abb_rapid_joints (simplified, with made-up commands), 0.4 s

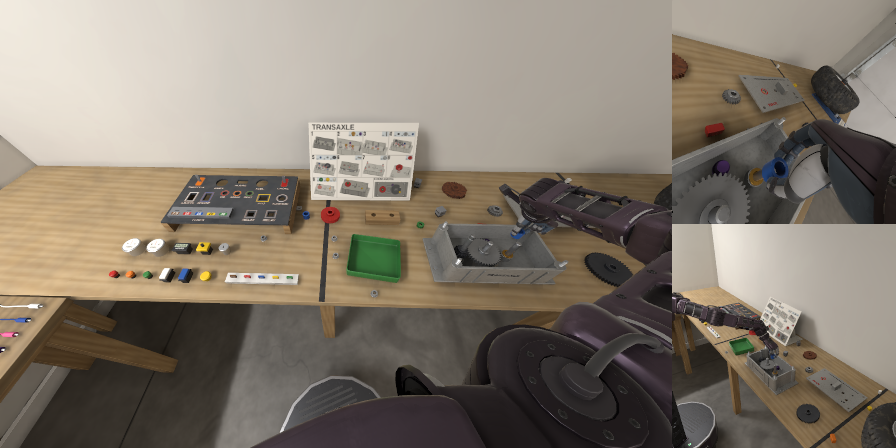R joints 72 91 -99 76 56 -59 94, 317 -668 160, 1 1 -100, -1 -100 -1, 21, tips 13 21 104, 20 55 105, 5 56 105, -8 36 47, -18 35 43. Torso joints 804. Base. Head -20 50. Camera 122 -31 671, 60 -22 -77, -34 -94 0
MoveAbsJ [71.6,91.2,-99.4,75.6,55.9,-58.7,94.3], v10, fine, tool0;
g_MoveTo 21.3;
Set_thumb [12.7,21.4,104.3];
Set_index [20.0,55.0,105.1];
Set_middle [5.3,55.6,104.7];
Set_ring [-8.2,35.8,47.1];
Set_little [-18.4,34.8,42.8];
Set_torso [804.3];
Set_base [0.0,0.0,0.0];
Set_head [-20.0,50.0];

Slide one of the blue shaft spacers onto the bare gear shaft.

MoveAbsJ [68.7,87.5,-100.9,64.9,60.3,-55.0,93.9], v150, fine, tool0;
g_MoveTo 6.8;
Set_thumb [13.8,30.3,102.4];
Set_index [19.1,49.3,103.5];
Set_middle [5.2,53.1,103.8];
Set_ring [-8.2,35.8,47.6];
Set_little [-18.1,34.8,42.8];
Set_base [-0.1,0.0,0.0];
